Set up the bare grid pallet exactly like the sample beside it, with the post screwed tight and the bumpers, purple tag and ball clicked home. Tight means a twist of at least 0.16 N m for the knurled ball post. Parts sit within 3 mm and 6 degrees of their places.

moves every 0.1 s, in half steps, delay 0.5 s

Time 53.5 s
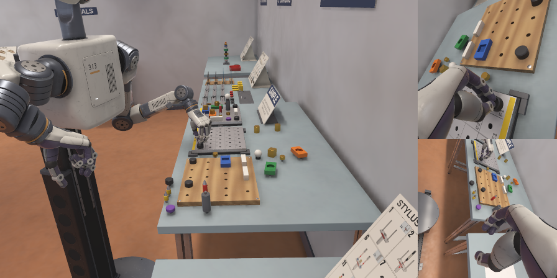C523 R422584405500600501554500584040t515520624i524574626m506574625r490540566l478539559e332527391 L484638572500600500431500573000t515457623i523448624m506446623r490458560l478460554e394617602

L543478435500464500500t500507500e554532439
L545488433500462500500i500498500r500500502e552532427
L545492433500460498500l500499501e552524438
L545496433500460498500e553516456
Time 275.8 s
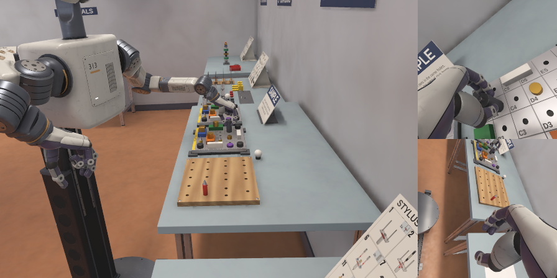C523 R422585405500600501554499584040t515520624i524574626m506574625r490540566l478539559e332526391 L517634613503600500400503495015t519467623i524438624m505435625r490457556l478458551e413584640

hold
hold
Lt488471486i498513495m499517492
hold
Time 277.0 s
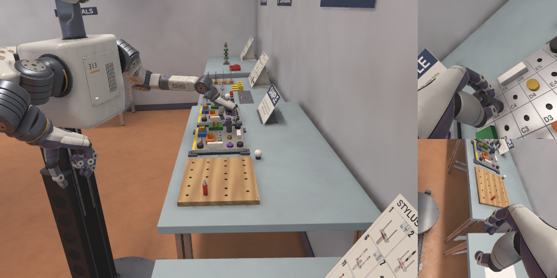C523 R422584405500600501554500584040t515520624i524574626m506574625r490540566l478539559e332526391 L518634613503600500400503503016t520468624i524439625m506435625r490457556l478458551e414582641

L502492500t498502500i500499500l500501504
L500474500t499500500r500500504
L499454494t499500500r500500502l500500502
L495438485500502500500r500500502
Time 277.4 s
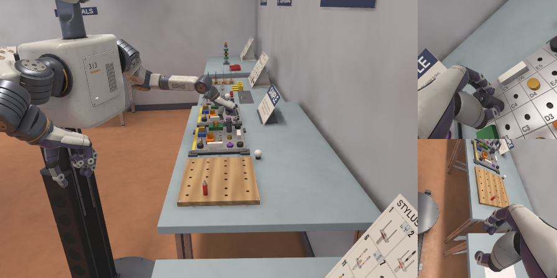C523 R422584405500600500554500584040t515520624i524574626m506574625r490540566l478539559e332526391 L517634614503600500400503503030t519475624i524431625m507428625r490458558l479459552e413582642

L493436463500508500500t499498500m500501500l501500502
L485454430500516502500t500489498i499504500m500505499r500500499l501500500
L480478402500522502500t500497500i500501500m500501500r500500501l501500501e528482507
L478490392500524502500t501488497i499506499m500506498r500500499l500500499e536482508
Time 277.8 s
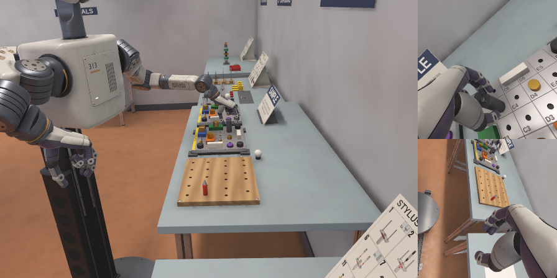C523 R422584405500600500554500584040t515520624i524574626m506574625r490540566l478539559e332526391 L517631614503600500400503503035t516478624i524428625m507428625r490460564l478460557e413581642

L476494391500524502500t500504501i500500501m500500501r500500501l500500501e544482506
L475496389500524500500i500499501m500499501e553480502
L475496389500526500500e563476501
L476498391500526500500e572478495
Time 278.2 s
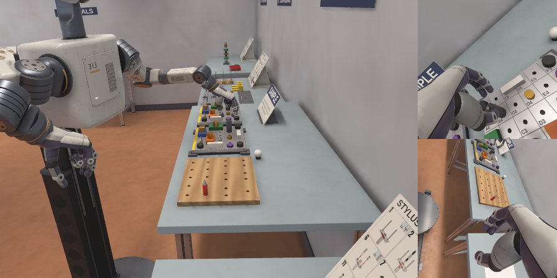C523 R422584405500600500554500584040t515520624i524574626m506574625r490540566l478539559e332526391 L515620603503600500401503511027t515472624i523431625m507431625r490460565l479461559e417578644

L476498393500524502500e574498484
L478500392498524502500e567534465
L478500390498524502500
L475502389498526500500
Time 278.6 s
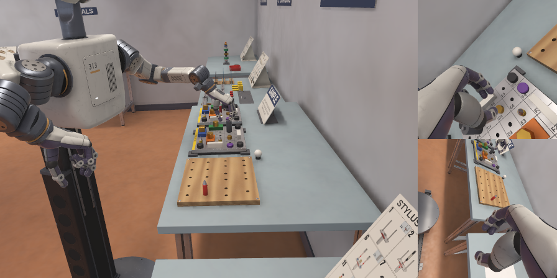C523 R422584405500600500554500584040t515520624i524574626m506574625r490540566l478539559e332526391 L511619581503600500404502528028t515474624i523431626m507431625r490460566l479461559e428573645

L475500389500526500500
L475502389500526500500
L475504389500524500500
L475506389500524502500
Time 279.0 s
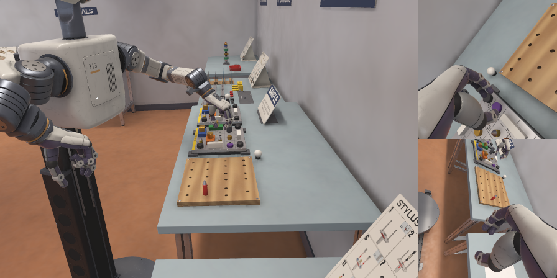C523 R422584405500600500554500584040t515520624i524574626m506574625r490540566l478539559e332526391 L507619559502600500410501544030t515475624i523431626m507431625r490460566l479461560e442579639

L476504391500524502500
L478504392498524500500
L475506389498524500500
L476510391500524500500
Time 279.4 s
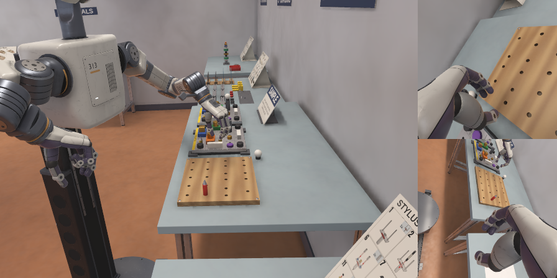C523 R422584405500600500554500584040t515520624i524574626m506574625r490540566l478539559e332526391 L502619536502600500419501559030t515475624i523431626m507431625r490460566l479461560e452595622

L476510391500524500500
L476512393500524502500
L477516396498524502500
L479520410498520500500
